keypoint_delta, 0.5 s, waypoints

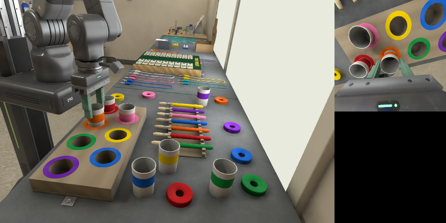R -198 295 559, 0 100 0, -30 0 -96, 51. Camera 382, 3 46 89, 100 -7 0

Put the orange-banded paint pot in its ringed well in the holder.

R501513500505500519493500479
